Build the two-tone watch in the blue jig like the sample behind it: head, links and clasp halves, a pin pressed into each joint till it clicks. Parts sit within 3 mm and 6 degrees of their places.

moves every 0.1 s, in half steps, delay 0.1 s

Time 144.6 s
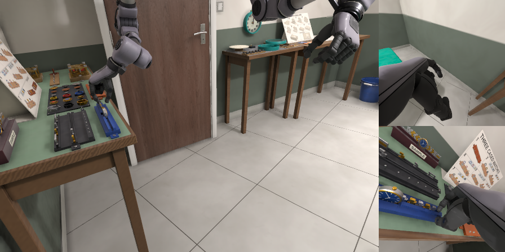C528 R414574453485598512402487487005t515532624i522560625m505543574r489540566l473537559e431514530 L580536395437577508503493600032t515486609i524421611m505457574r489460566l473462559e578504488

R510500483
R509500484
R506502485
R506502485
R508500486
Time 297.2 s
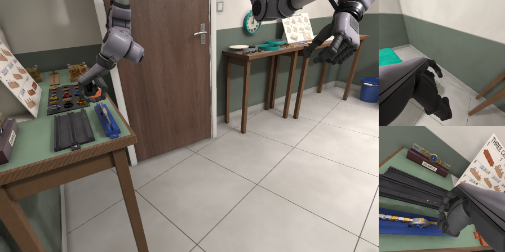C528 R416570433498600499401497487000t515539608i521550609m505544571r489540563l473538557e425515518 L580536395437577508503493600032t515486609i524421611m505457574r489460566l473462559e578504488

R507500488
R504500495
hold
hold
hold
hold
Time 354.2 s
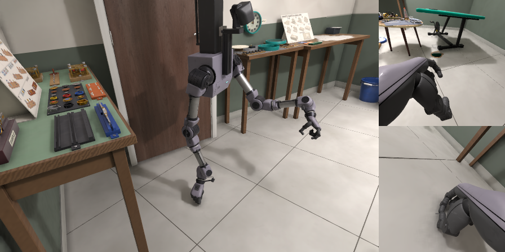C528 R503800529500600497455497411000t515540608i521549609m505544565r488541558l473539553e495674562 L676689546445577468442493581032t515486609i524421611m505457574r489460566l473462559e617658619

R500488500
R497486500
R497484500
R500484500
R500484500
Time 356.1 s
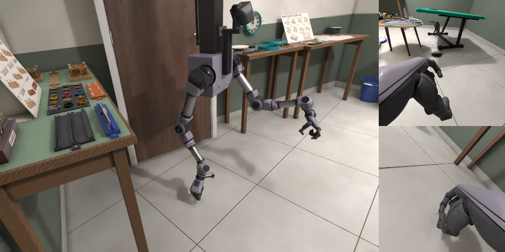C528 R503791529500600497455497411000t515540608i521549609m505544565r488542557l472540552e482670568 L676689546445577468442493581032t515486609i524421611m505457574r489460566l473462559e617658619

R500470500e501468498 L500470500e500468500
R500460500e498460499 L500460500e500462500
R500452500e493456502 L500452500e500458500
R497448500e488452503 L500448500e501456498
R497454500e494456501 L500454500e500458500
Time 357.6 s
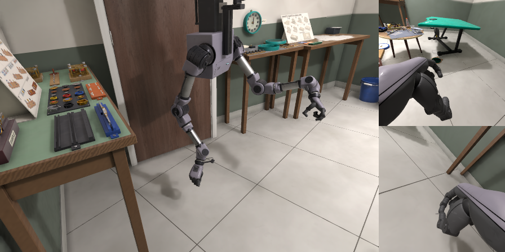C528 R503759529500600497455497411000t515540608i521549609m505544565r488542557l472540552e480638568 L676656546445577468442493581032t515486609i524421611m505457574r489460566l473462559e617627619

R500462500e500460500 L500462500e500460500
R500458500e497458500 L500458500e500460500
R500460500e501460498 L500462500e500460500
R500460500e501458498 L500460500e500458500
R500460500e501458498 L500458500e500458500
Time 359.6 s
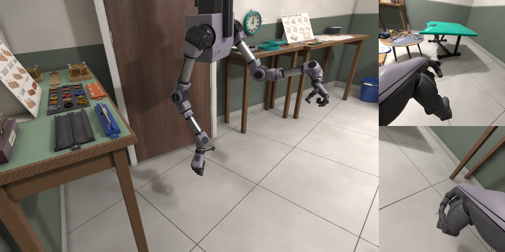C528 R511739530512599501462505408000t515540608i521549609m505544565r488542557l472540552e482616568 L676635546445577468442493581032t515486609i524421611m505457574r489460566l473462559e617604619

R582496523510476460500
R586490528511474458500
R581482532511474458500
R580476534512474457500
R571472535511474458500
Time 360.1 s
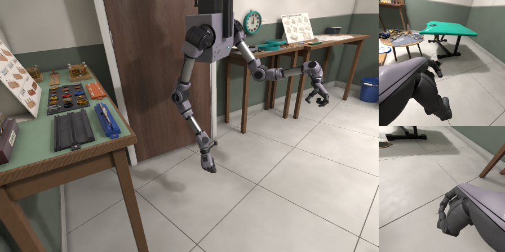C528 R534737538544588516489523403000t515540608i521549609m505544565r488542557l472540552e482616568 L676635546445577468442493581032t515486609i524421611m505457574r489460566l473462559e617604619

R561470532508476462500
R544474528507482470500
R532476524507488478500e500498510
R525478521506490482500
R523480519505490484500
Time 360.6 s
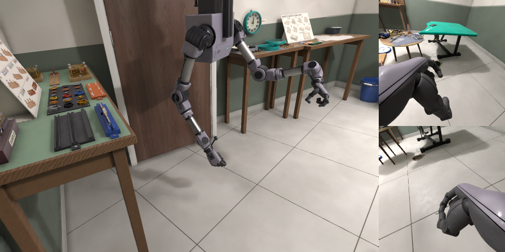C528 R549730547563570533515531406000t515540608i521549609m505544565r488542557l472540552e482616568 L676635546445577468442493581032t515486609i524421611m505457574r489460566l473462559e617604619

R526474522505484479500
R532460534507474470500
R531448545509466464500
R518448550509460467500
R498456550508454476500t500504498m500501499
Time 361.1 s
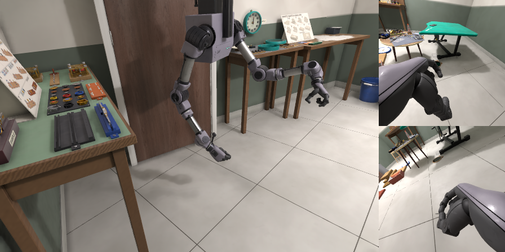C528 R557720556569552550540530413000t515540608i521549609m505544565r488542557l472540552e482616568 L676635546445577468442493581032t515486609i524421611m505457574r489460566l473462559e617604619

R471472546508448489500
R450486535506444502500
R429498522501442516500
R415508504495444526500
R406516483491450536500
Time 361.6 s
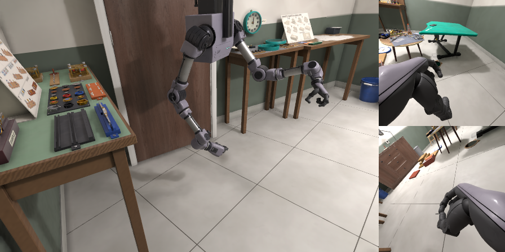C528 R546713568540544580577532444000t515540608i521549609m505545564r488542557l472540552e477614566 L676635546445577468442493581032t515486609i524421611m505457574r489460566l473462559e617604619

R404518459484456543500i500496497
R400516434476460549500
R401508412468466554500
R408496393460472555500
R417482377451478553500
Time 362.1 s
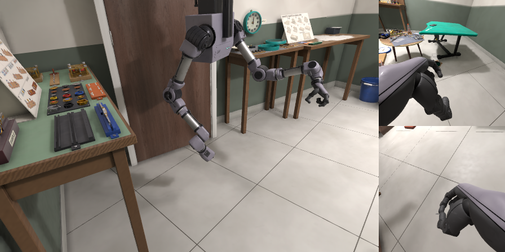C528 R518717554485563576575557468000t515540608i521549609m505545564r488542557l472540552e471612563 L676635546445577468442493581032t515486609i524421611m505457574r489460566l473462559e617604619

R429464364443484550500
R443446354437488545500
R460426349429492540500
R478408350424494533500
R493390358421494526500
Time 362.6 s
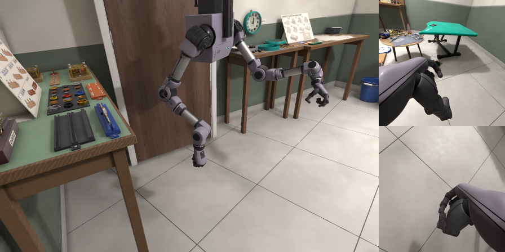C528 R499706516446577533553562442000t515540608i521549609m505545564r488542557l472540552e464608560 L676635546445577468442493581032t515486609i524421611m505457574r489460566l473462559e617604619

R506378373423494518500
R520368388421494509500
R532358402420494504500
R538360424426492500500
R540370445434490496500
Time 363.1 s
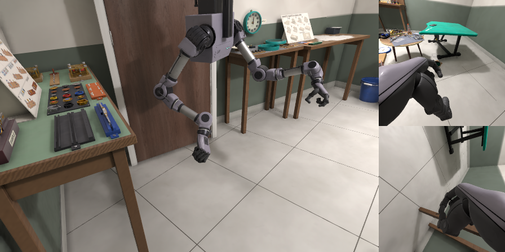C528 R502672481436573475550514414000t515540608i521549609m505545564r488542557l472540552e459604558 L675635546445577468442493581032t515486609i524421611m505457574r489460566l473462559e617604619

R542386464445490494500
R537406477455490494500
R529432487466490495500
R516462495480492497500
R507482498
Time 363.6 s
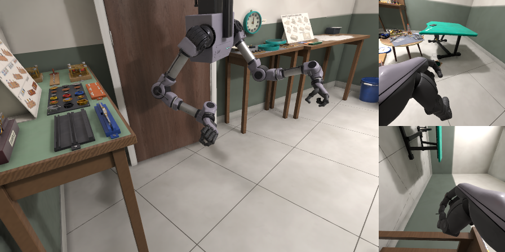C528 R512643470443555439556472422000t515540608i521549609m505545564r488542557l472540552e457602556 L676635546445577468442493581032t515486609i524421611m505457574r489460566l473462559e617604619

hold
R501500498
hold
L500498500
R500496500 L500494500
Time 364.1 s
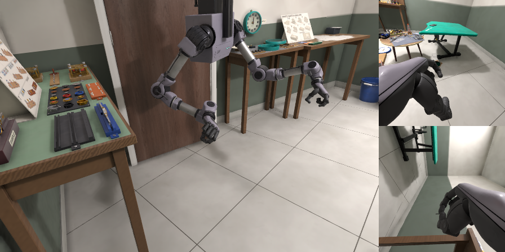C528 R513641469445553436557468424000t515540608i521549609m505545564r488542557l472540552e456602556 L676635546445577468442493581032t515486609i524421611m505457574r489460566l473462559e617604619

R500490500e502490501 L500490500e500488500
R500482500e503480502 L500482500e500478500
R500476500e503474502 L500476500e500472500
R500470500e502470501 L500470500e500470500
R500464500e500464500 L500464500e500464500
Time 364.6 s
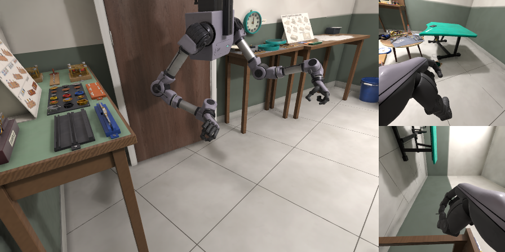C528 R513637469445553436557468424000t515540608i521549609m505545564r488542557l472540552e456598556 L676631546445577468442493581032t515486609i524421611m505457574r489460566l473462559e617600619

R500458500e500460500 L500458500e500460500
R500452500e498456499 L500452500e500458500
R500452500e498458499 L500452500e500458500
R500452500e498456499 L500452500e500458500
R500458500e500460500 L500456500e500460500
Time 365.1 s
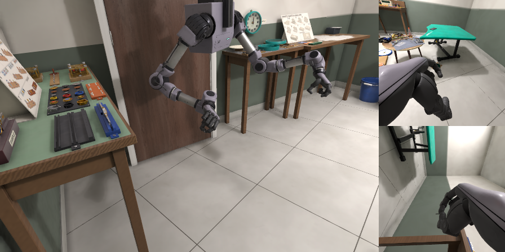C528 R513625470445553436557468424000t515540608i521549609m505545564r488542557l472540552e456587556 L676619546445577468442493581032t515486609i524421611m505457574r489460566l473462559e617590619

R500458500e500460500 L500458500e500458500
R500458500e500458500 L500460500e500458500
R500460500e500460500 L500460500e500460500
R500462500e502462501 L500462500e500460500
R500460500e502460501 L500460500e500460500
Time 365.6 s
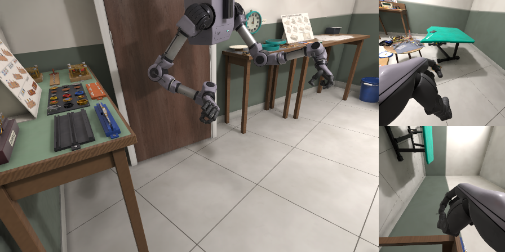C528 R513613469445553436557468424000t515540608i521549609m505545564r488542557l472540552e456576556 L676608546445577468442493581032t515486609i524421611m505457574r489460566l473462559e617578619

R500460500e502458501 L500460500e500458500
R500458500e500458500 L500458500e500458500
R500460500e500460500 L500460500e500460500
R500460500e500460500 L500460500e500460500
R500462500e502460501 L500462500e500460500
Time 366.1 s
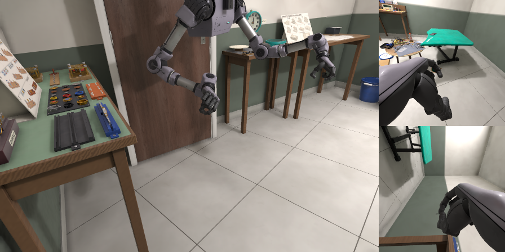C528 R513602470445553436557468424000t515540608i521549609m505545564r488542557l472540552e456565556 L676597546445577468442493581032t515486609i524421611m505457574r489460566l473462559e617567619

R500456500e500458500 L500456500e500458500
R500458500e500458500 L500458500e500460500
R500460500e500460500 L500460500e500460500
R500460500e500460500 L500462500e500460500
R500460500e500460500 L500460500e500460500
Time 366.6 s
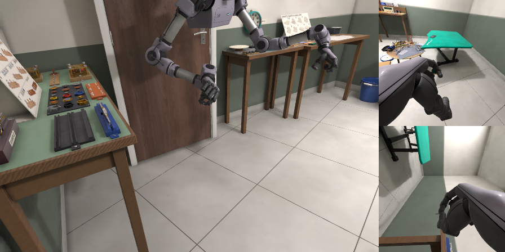C528 R513591470445553436557468424000t515540608i521549609m505545564r488542557l472540552e456554556 L676586546445577468442493581032t515486609i524421611m505457574r489460566l473462559e617556619

R500462500e500460500 L500460500e500460500
R500462500e502460501 L500462500e500460500
R500456500e500458500 L500458500e500458500
R500458500e500458500 L500458500e500460500
R500462500e502460501 L500460500e500460500
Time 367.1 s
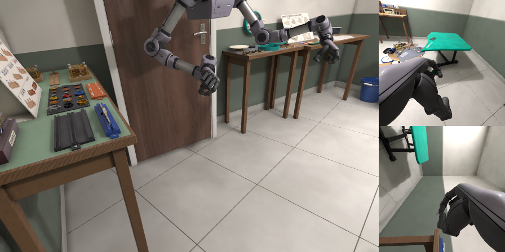C528 R513580470445553436557468424000t515540608i521549609m505545564r488542557l472540552e456543556 L676575546445577468442493581032t515486609i524421611m505457574r489460566l473462559e617545619

R500460500e500458500 L500460500e500458500
R500458500e500458500 L500458500e500460500
R500460500e500460500 L500460500e500460500
R500460500e500460500 L500460500e500460500
R500458500e500460500 L500460500e500460500
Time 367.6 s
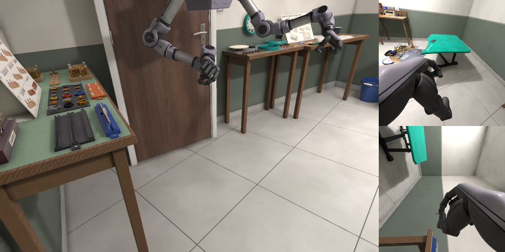C528 R513569470445553436557468424000t515540608i521549609m505545564r488542557l472540552e456532556 L676563546445577468442493581032t515486609i524421611m505457574r489460566l473462559e617534619

R500460500e500460500 L500460500e500460500
R500462500e502460501 L500460500e500460500
R500460500e500458500 L500458500e500458500
R500458500e500458500 L500460500e500458500
R500456500e500458500 L500458500e500458500
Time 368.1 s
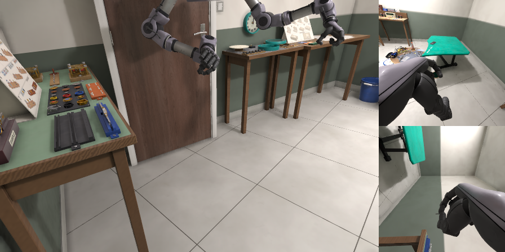C528 R513558470445553436557468424000t515540608i521549609m505545564r488542557l472540552e456521556 L676553546445577468442493581032t515486609i524421611m505457574r489460566l473462559e617523619

R500460500e500460500 L500460500e500460500
R500460500e500460500 L500460500e500460500
R500460500e500460500 L500460500e500460500
R500462500e502460501 L500462500e500460500
R500470500e503462502 L500470500e499460502
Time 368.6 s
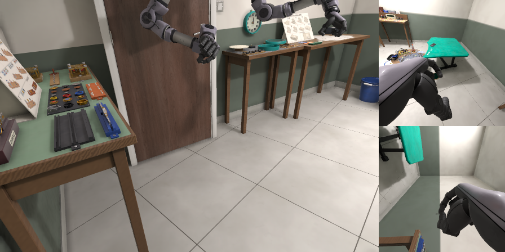C528 R513547470445553436557468424000t515540608i521549609m505545564r488542557l472540552e456510556 L676541546445577468442493581032t515486609i524421611m505457574r489460566l473462559e617512619

R500476500e505466504 L500476500e499464502
R500482500e502478501 L500482500e499478502
R500488500e500488500 L500488500e500488500
R500494500 L500494500
hold
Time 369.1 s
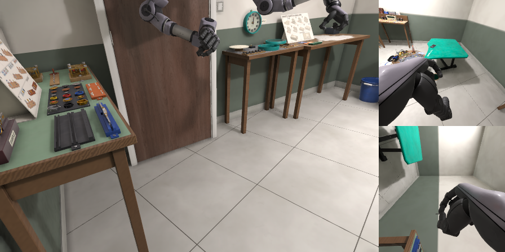C528 R513541470445553436557468424000t515540608i521549609m505545564r488542557l472540552e456502556 L676536546445577468442493581032t515486609i524421611m505457574r489460566l473462559e617504619

hold
B501498497
B505491489
B511482476
B516472463
B521463452
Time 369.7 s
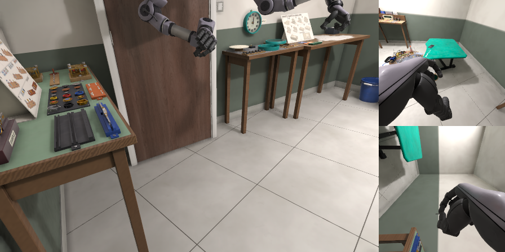C528 R508541467442553438554468422000t515540608i521549609m505545564r488542557l472540552e454502555 L673535538444577470445493583032t515486609i524421611m505457574r489460566l473462559e617504612

B525456443
B528449433
B529445428
B530442425
B531443425
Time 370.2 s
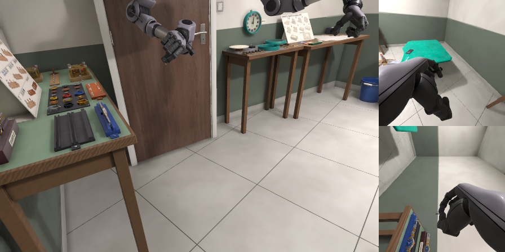C528 R473541448430553452536468412000t515540608i521549609m505545564r488542557l472540552e441502546 L650535480439577483465493593032t515486609i524421611m505457574r489460566l473462559e612504565

B531443425
B529445428
B527448433
B524455441
B521462449
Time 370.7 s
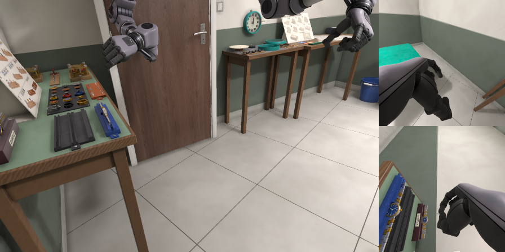C528 R426541436420553473510468406000t515540608i521549609m505545564r488542557l472540552e421502540 L605535419436577500492493599032t515486609i524421611m505457574r489460566l473462559e592504512

B518470459
B513479472
B507488484
hold
hold
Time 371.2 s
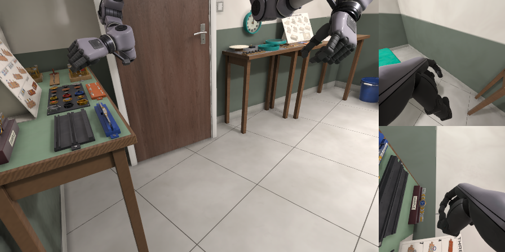C528 R402541435417553484498468405000t515540608i521549609m505545564r488542557l472540552e412502539 L577535394437577509505493600032t515486609i524421611m505457574r489460566l473462559e577504488

hold
hold
hold
hold
hold
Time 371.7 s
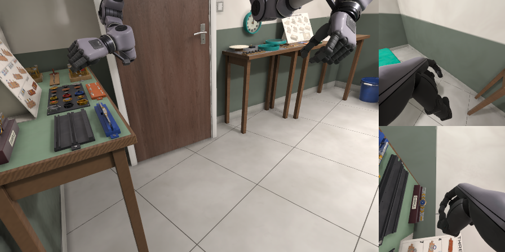C528 R402541436417553484497468405000t515540608i521549609m505545564r488542557l472540552e412502539 L577535395437577509505493600032t515486609i524421611m505457574r489460566l473462559e577504488

R492520507496502499500
R485542514491506498500
R481556516488508499500
R480562517487508498500
R480562517487508498500
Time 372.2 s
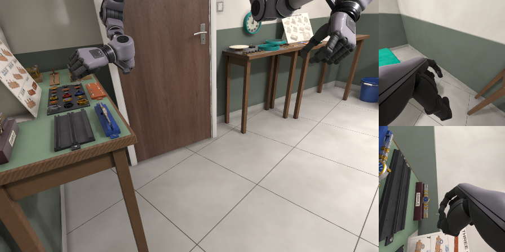C528 R399550438417553484493462408000t515540608i521549609m505545564r488542557l472540552e413503539 L577535395437577509505493600032t515486609i524421611m505457574r489460566l473462559e577504488

R479560519488508499500
R479562519487508498500
R480560517487508498500
R484552515491506498500
R488540509494504498500
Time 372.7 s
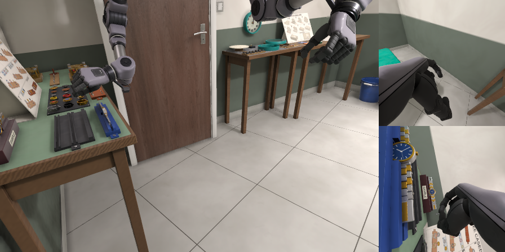C528 R393566443416552484486451414000t515540608i521549609m505545564r488542557l472540552e417506537 L577535395437577509505493600032t515486609i524421611m505457574r489460566l473462559e577504488

R494532505
R499526502498502499500
R500522500
R500520500
R500512500
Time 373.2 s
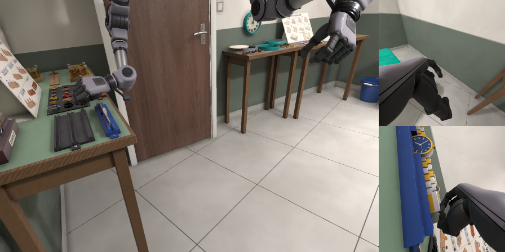C528 R392574444416552484484449415000t515540608i521549609m505545564r488542557l472540552e420509534 L577535395437577509505493600032t515486609i524421611m505457574r489460566l473462559e577504488

R500504500
hold
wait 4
R500504500
R500508500
R500508500
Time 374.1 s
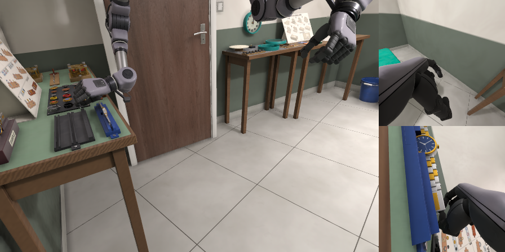C528 R392576444416553485484449415000t515540608i521549609m505545564r488542557l472540552e421510533 L577535395437577509505493600032t515486609i524421611m505457574r489460566l473462559e577504488

R502506501
R503504500
R504502501
R504502501
R506502502
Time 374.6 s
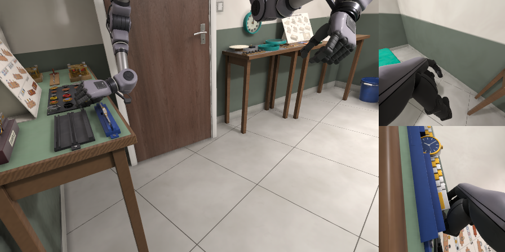C528 R393577444416553485484449415000t515540608i521549609m505545564r488542557l472540552e422511532 L577535394437577509505493600032t515486609i524421611m505457574r489460566l473462559e577504488

R507502500
R506502499
Rt501503499i500496498
R503502500m500500501
Ri500496497
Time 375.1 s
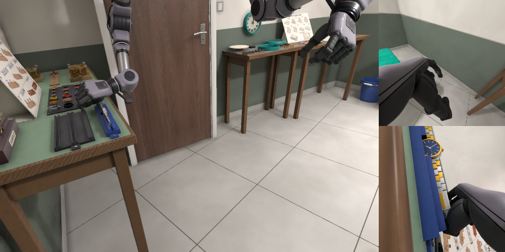C528 R394577444416553484484449415000t515540608i521549609m505545564r488542557l472540552e423511532 L577535395437577509505493600032t515486609i524421611m505457574r489460566l473462559e577504488

Rt502504498i500495497
hold
R504502501
R504504501t501503499i500497498
Rt500501499i500499499
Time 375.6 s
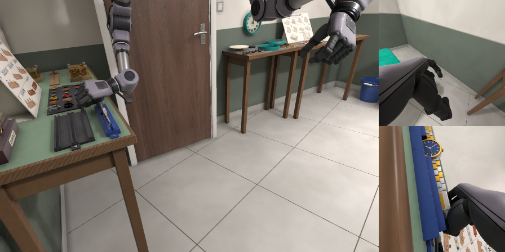C528 R394578445417553484484449415000t515540608i521549610m505545565r488542557l472540552e423511532 L577535395437577509505493600032t515486609i524421611m505457574r489460566l473462559e577504488

Rt500499500i500501500
hold
Rt501498500
Rt501498500i500502500
Rt501495500i500503500
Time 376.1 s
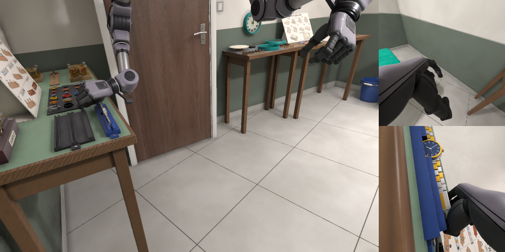C528 R394578445417553484484450415000t514540608i521550610m505545565r488542557l472540552e423511532 L577535394437577509505493600032t515486609i524421611m505457574r489460566l473462559e577504488

Rt502491500i501508500m500499503r500499503l500499502
Rt502490501i501508500m500499505r500499505l500499504
Rt501492501m500499506r500499506l500499505
R500500500t501494501m500500505r500499505l500499504
R500492500t501496501m500500504r500499504l500499503
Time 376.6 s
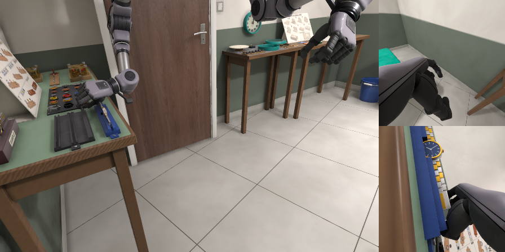C528 R394578445417553484484450415007t515530608i522559610m505544570r489541562l473539556e423511533 L577535395437577509505493600032t515486609i524421611m505457574r489460566l473462559e577504488

R500480500l500499502
R500474500t500502500r500500501
R500472500t500505500l500500501
R500466500t500506500
R498458499t500505500
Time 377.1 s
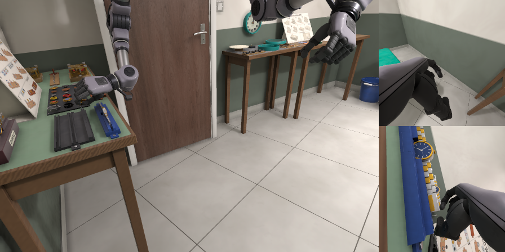C528 R394573445416553485484449415008t516528609i522560610m505544574r489540566l473537559e421509535 L577535395437577509505493600032t515486609i524421611m505457574r489460566l473462559e577504488

R498452499
R500452500
R502470501
R500490500
hold
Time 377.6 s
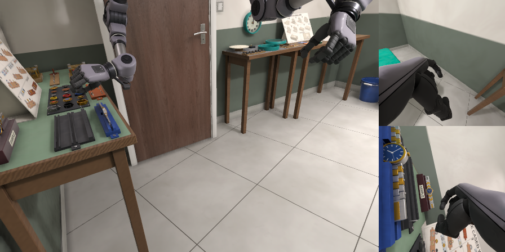C528 R394562445417553485484449415004t516533609i522560610m505544574r489540566l473538559e417505539 L577535395437577509505493600032t515486609i524421611m505457574r489460566l473462559e577504488

hold
R500500500
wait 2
R497496500497502480500
R494492498496506458500
R494490498497506443500
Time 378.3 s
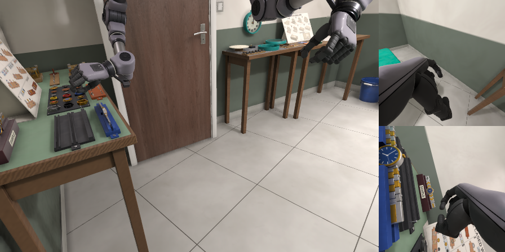C528 R394562445422561485478450416004t516533609i522560610m505544574r489540566l473538559e416505539 L577535395437577509505493600032t515486609i524421611m505457574r489460566l473462559e577504488

R497494498497502436500
R499504494501494431500
R497512490507488430500
R498518489514484433500
R500522493519482440500
